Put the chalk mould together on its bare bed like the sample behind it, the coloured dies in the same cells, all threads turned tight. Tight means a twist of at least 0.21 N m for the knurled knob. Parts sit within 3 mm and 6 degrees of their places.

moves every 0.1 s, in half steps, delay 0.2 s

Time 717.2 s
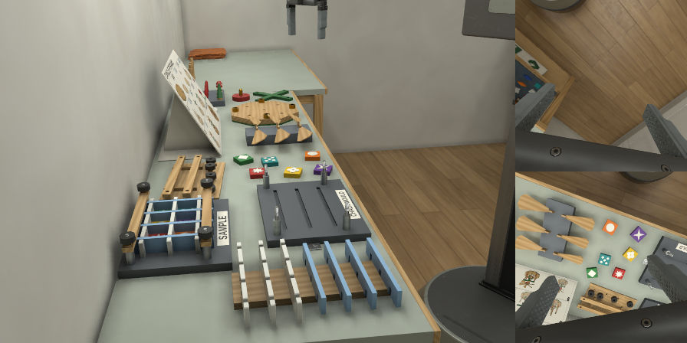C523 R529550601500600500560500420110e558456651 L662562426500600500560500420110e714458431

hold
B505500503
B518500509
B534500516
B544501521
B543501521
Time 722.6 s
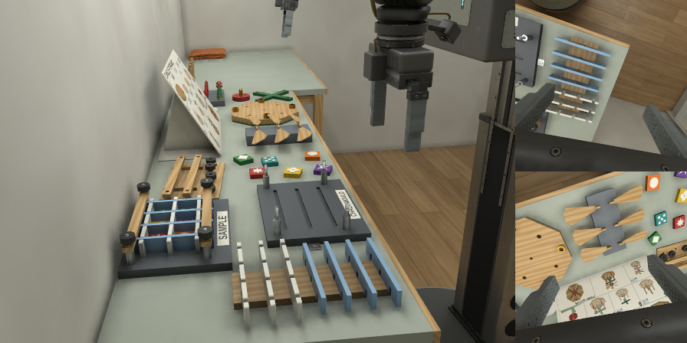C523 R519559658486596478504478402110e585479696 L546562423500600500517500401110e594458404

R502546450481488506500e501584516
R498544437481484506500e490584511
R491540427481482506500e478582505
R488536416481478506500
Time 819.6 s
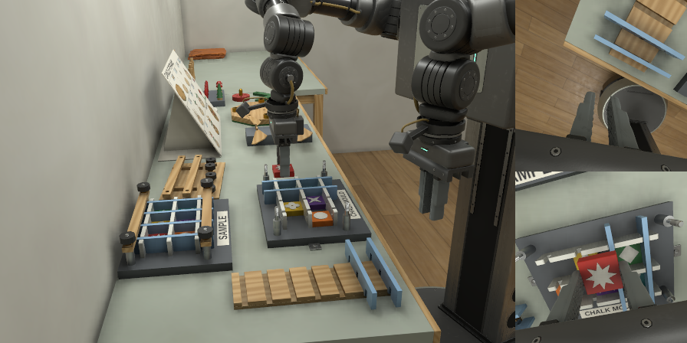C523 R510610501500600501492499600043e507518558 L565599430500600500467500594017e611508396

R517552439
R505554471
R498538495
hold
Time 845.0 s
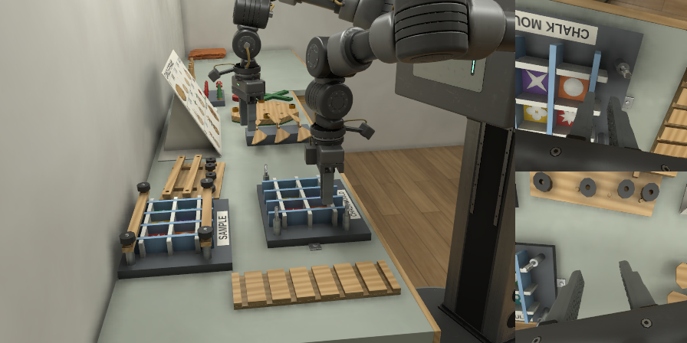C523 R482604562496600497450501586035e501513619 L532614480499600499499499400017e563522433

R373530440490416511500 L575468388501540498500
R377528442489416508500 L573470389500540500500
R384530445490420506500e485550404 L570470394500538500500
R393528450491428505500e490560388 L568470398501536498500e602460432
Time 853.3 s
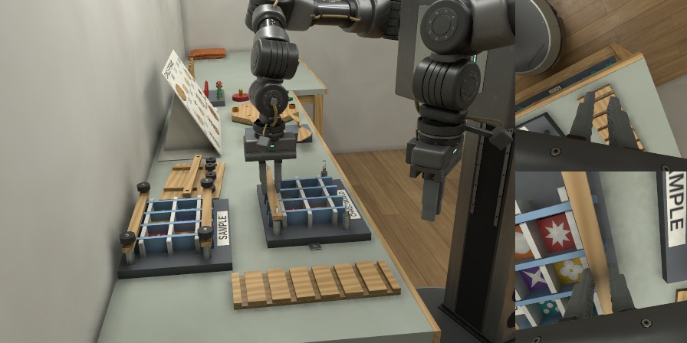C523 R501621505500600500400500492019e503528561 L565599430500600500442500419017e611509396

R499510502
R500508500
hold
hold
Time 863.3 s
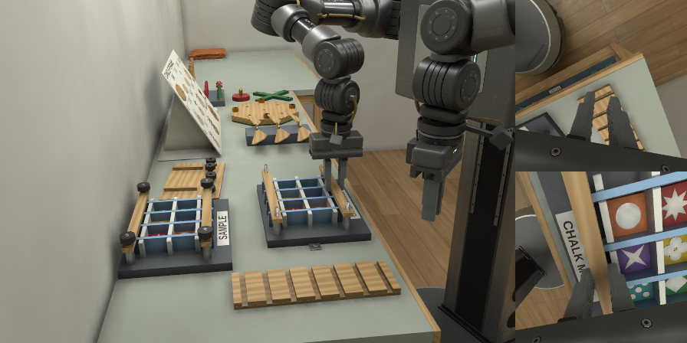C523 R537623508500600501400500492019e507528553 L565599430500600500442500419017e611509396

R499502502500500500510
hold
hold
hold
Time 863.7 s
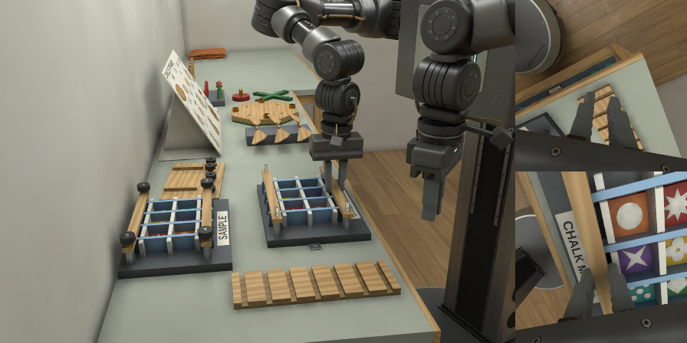C523 R537624508500600501400500492029e507528553 L565599430500600500442500419017e611509396

R500496500
R500482500
R495466502500498500500
R463464513500496500500
R424472527500494500500
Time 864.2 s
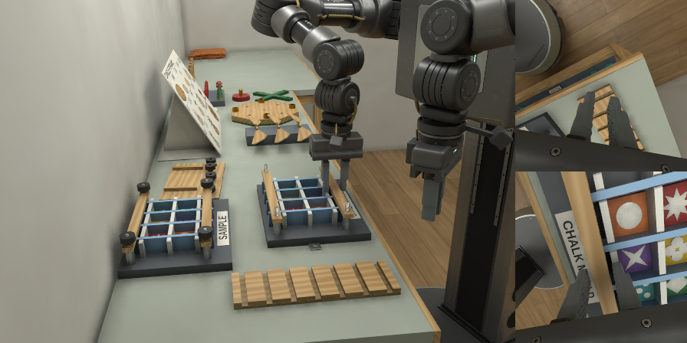C523 R537622508500600501400500492029e507526554 L565599430500600500442500419017e611509396

R394486539501492498500
R381498542498490499513
R376502544500490500500
R379502543500490500500
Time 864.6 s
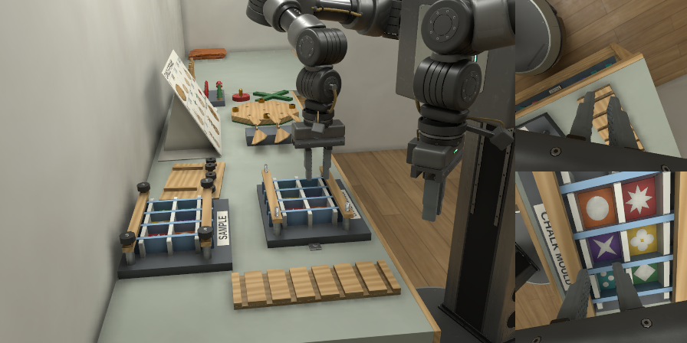C523 R522617514500600501401500487029e502522567 L565599430500600500442500419017e611509396

R378502545500488500500
R378504545499488502500e491494547
R375504546499490502500
R376502544499490502500
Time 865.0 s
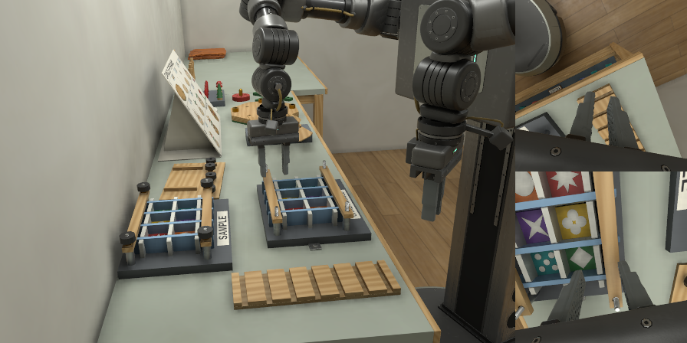C523 R497618523501600500402501479042e499522579 L565599430500600500442500419017e611509396

R381502542500490500500
R389504539500490500500
R416510530499492502500
R444516519501494503500
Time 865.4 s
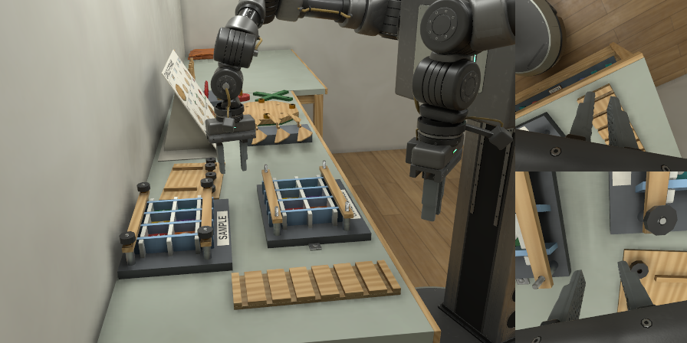C523 R473618531501600500404501473042e498523581 L565599430500600500442500419017e611509396

R474512507
hold
hold
hold
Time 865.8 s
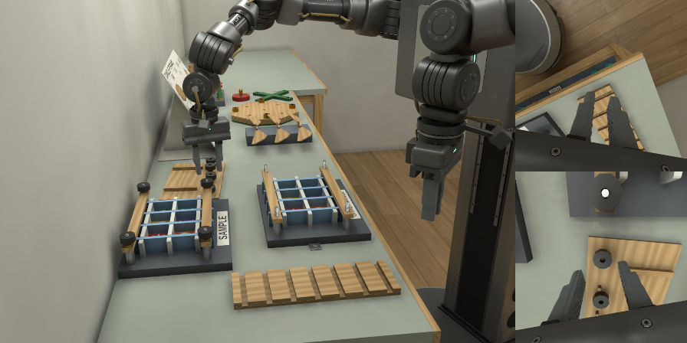C523 R463620535500600500405500469042e498526579 L565599430500600500442500419017e611509396

hold
R499518502
R499536502
R501548503
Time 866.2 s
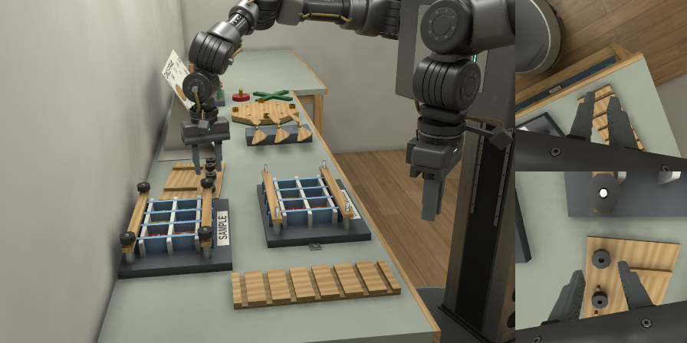C523 R463620535500600500405500470042e498526580 L565599430500600500442500419017e611509396

R500546500498498499500
R500542500e497542501
R500536500
R502524501
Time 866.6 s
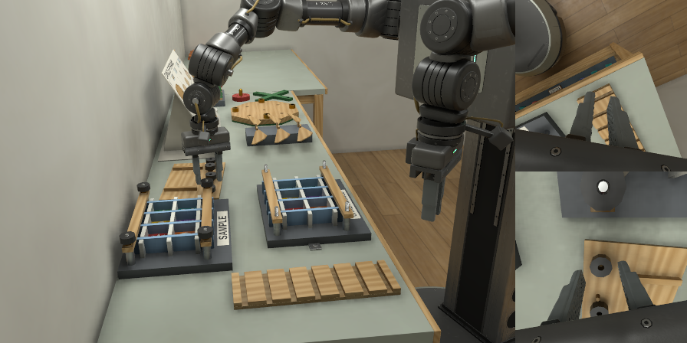C523 R463629535500600500405500469042e497533579 L565599430500600500442500419017e611509396

hold
hold
R500498500500500500475
hold
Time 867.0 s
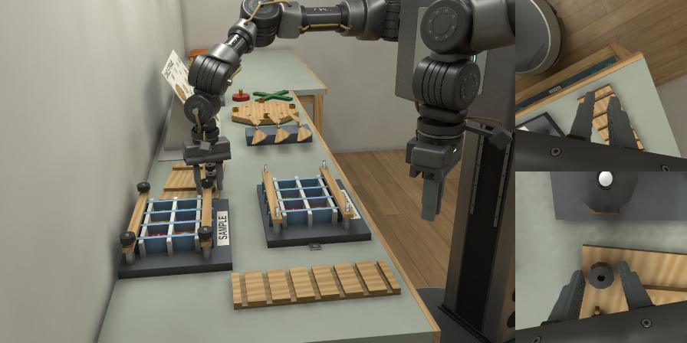C523 R463633535500600500405500469042e497536579 L565599430500600500442500419017e611509396

hold
hold
hold
hold
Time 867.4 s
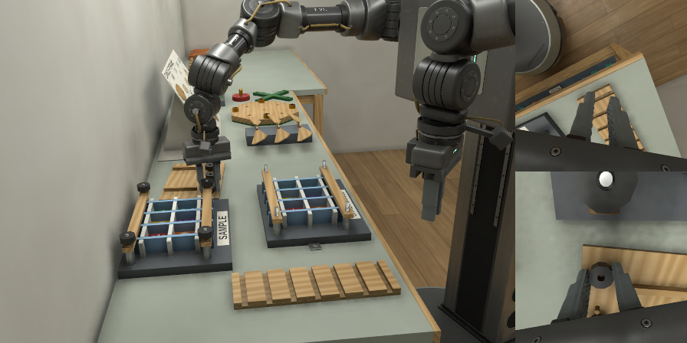C523 R463633535500600500405500469027e497536579 L565599430500600500442500419017e611509396

R500476500
R501446498
R507414490
R519400476
R540416446
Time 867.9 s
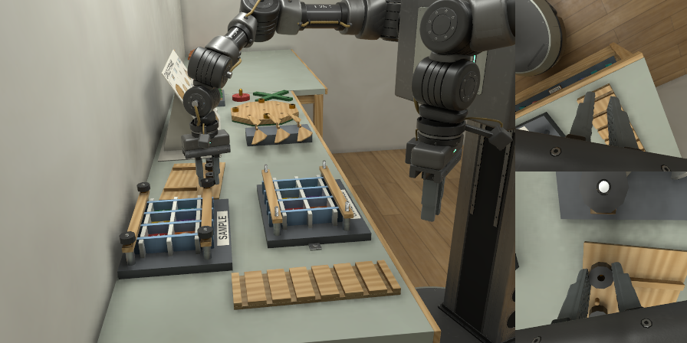C523 R463624534500600499405500469027e498530580 L565599430500600500442500419017e611509396

R558446417
R570478398
R573492393
R575500392
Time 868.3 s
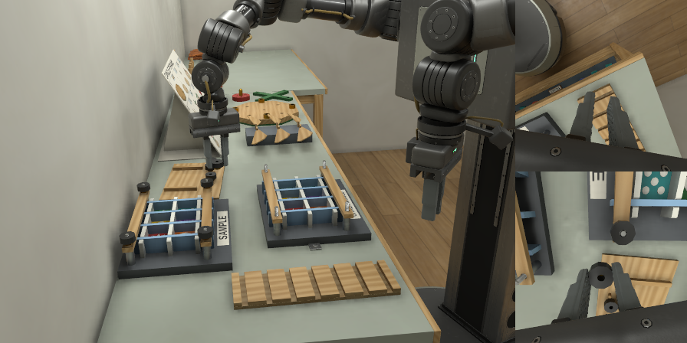C523 R473612520500600500405500469027e501522572 L565599430500600500442500419017e611509396

R575500392
R575500392
R575500392
R573500397
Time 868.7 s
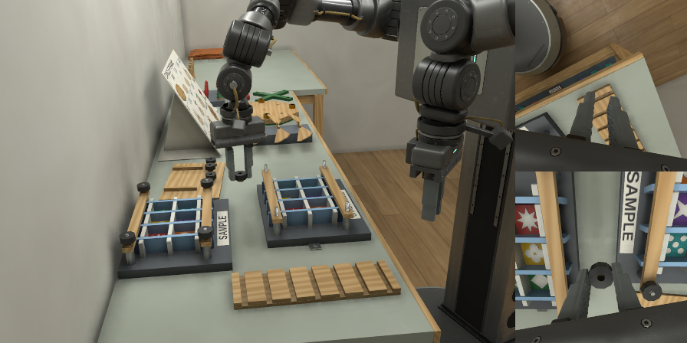C523 R488612498500600500405500469027e508523554 L565599430500600500442500419017e611509396

R568500402
R553504424
R534510450
R516508477
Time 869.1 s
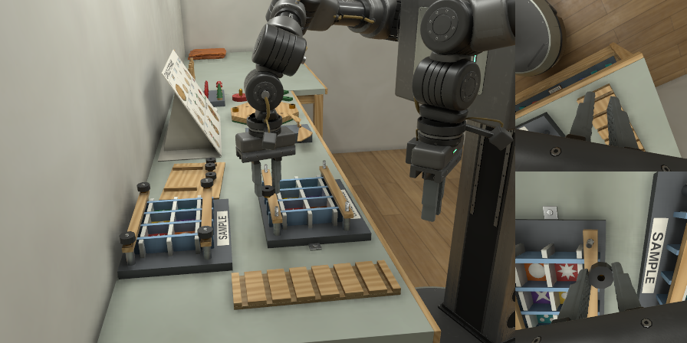C523 R501612479500600500405500469027e520526536 L565599430500600500442500419017e611509396

hold
hold
hold
hold
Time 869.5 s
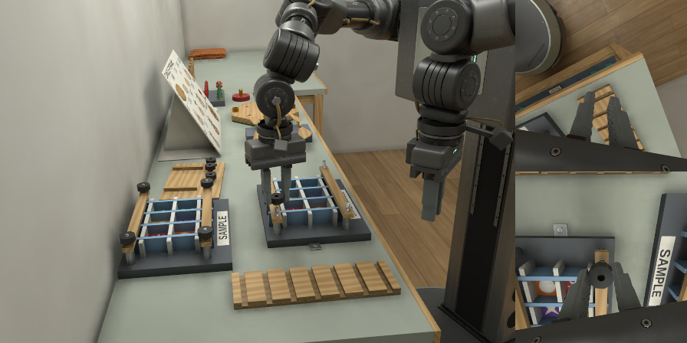C523 R503613476500600500405500469027e522527533 L565599430500600500442500419017e611509396

R500502500
R500506500
R500510500
R500510500
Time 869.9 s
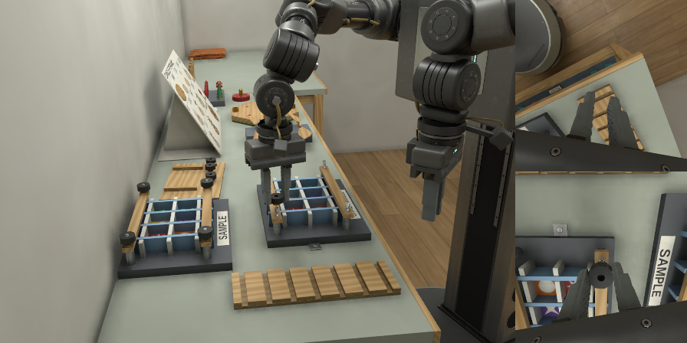C523 R503614476500600500405500469027e522528533 L565599430500600500442500419017e611509396

R500510500
R499510502
R499510502
R500510500
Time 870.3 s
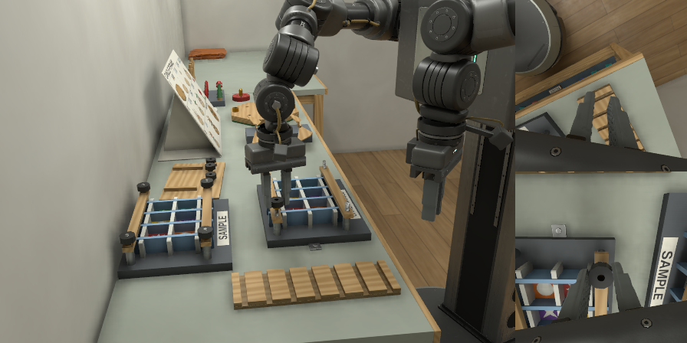C523 R503616476500600500405500469027e522529533 L565599430500600500442500419017e611509396

R500510500
R502510501
R500508500
R500508500
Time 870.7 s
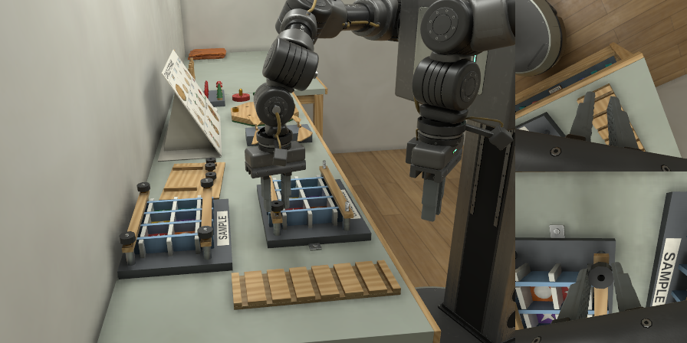C523 R503618476500600500405500469027e522530533 L565599430500600500442500419017e611509396

R500508500
hold
hold
R500500500
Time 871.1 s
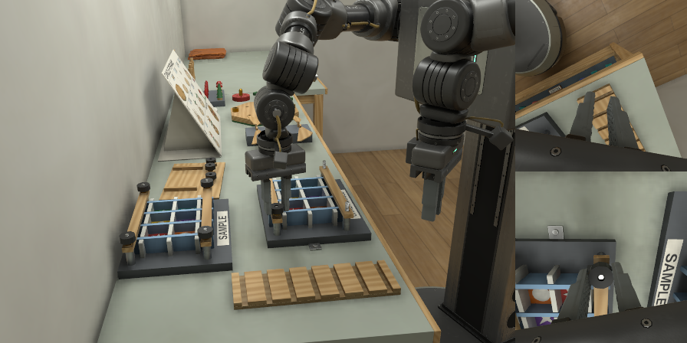C523 R503619476500600500405500469027e522531533 L565599430500600500442500419017e611509396

hold
hold
hold
R500500500500500500513
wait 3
R500492500
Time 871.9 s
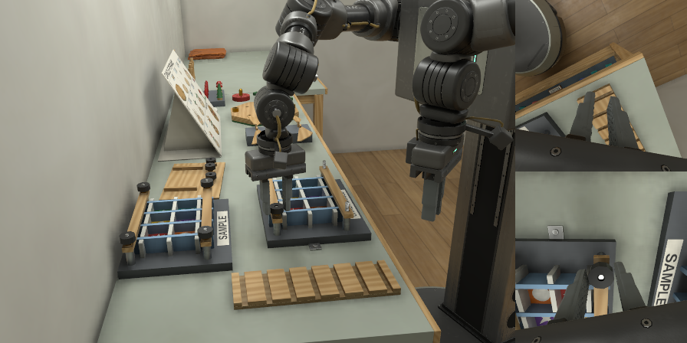C523 R503619476500600500405500469040e522531533 L565599430500600500442500419017e611509396

R501476503
R494464517
R478470554
R462484591
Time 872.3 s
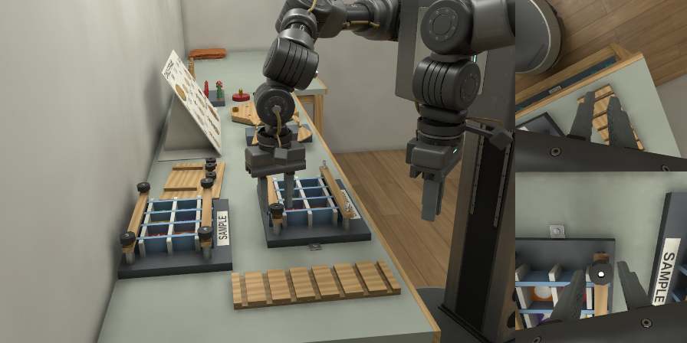C523 R503615477500600500405500469040e521528534 L565599430500600500442500419017e611509396

R451496618
R447506626500502500503
R448510628
R450510625
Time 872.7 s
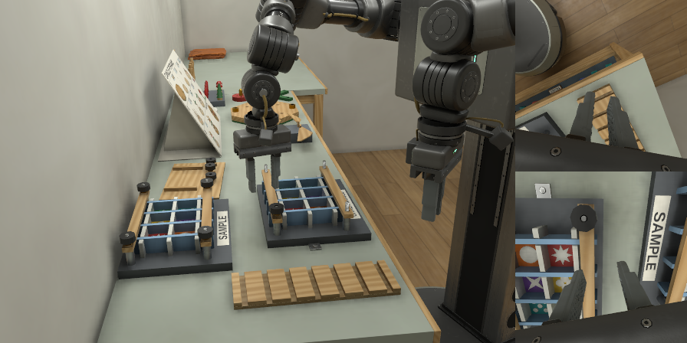C523 R494613498500600499405500469040e507524555 L565599430500600500442500419017e611509396

R448510628
R447510626
R446510627
R448510628
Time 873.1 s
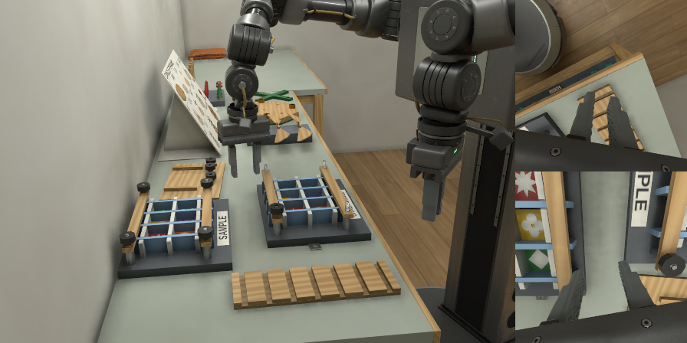C523 R484616523500600499405499469043e499524578 L565599430500600500442500418017e612509396

R449510626
R450510625
R447510626
R447510626
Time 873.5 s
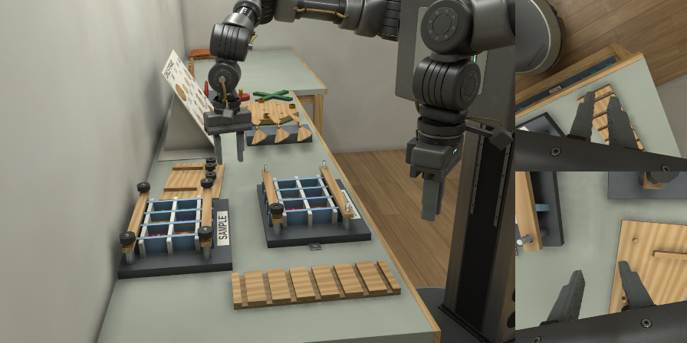C523 R474618548500600499405500469043e497524600 L565599430500600500442500419017e611509396

R446510627e510498579
R451508618
R459506602
R472506575
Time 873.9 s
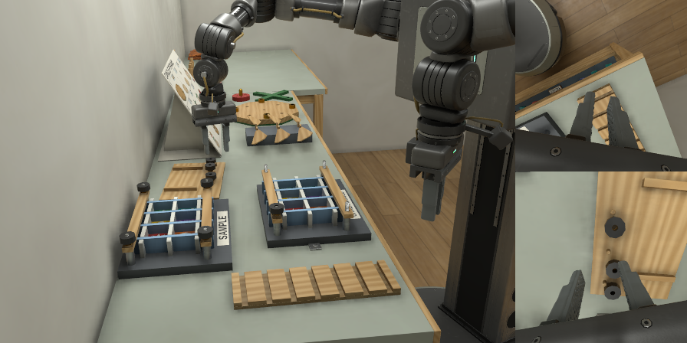C523 R463620573500600499405500469043e499525617 L565599430500600500442500419017e611509396

R483502539
R495500511
hold
hold
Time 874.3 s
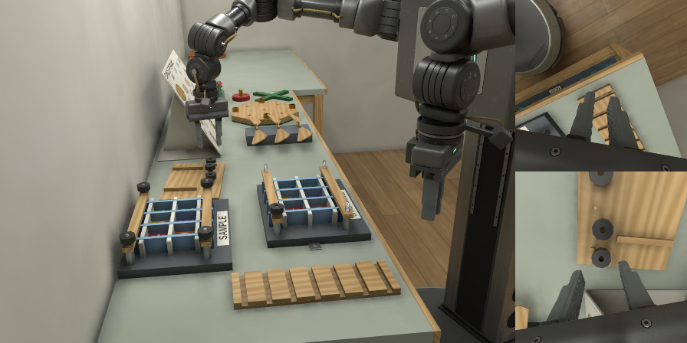C523 R459620583500600499405500469043e500525622 L565599430500600500442500419017e611509396

R500500500
hold
R500506500500504500500
R501522498500512500500
